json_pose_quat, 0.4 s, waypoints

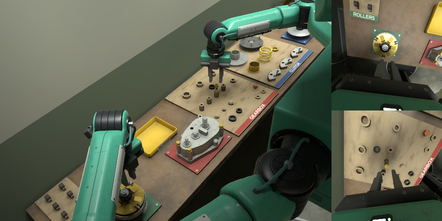R 551 -225 101, -1 0 -100, -90 -43 1, 29. L 438 359 175, 0 0 -100, -1 -100 0, 19. Base. Camera -32 628 880, 54 -51 -67, -75 -66 -10
{"right": {"position": [0.551, -0.225, 0.101], "rotation": [0.001, 0.846, -0.533, -0.005], "gripper": 0.029}, "left": {"position": [0.438, 0.359, 0.175], "rotation": [0.001, 1.000, -0.003, 0.002], "gripper": 0.019}, "base": [0.000, 0.000, 0.000]}

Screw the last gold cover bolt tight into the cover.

{"right": {"position": [0.555, -0.235, 0.091], "rotation": [0.001, 0.864, -0.503, -0.002]}, "left": {"rotation": [0.001, 1.000, -0.004, 0.002]}}
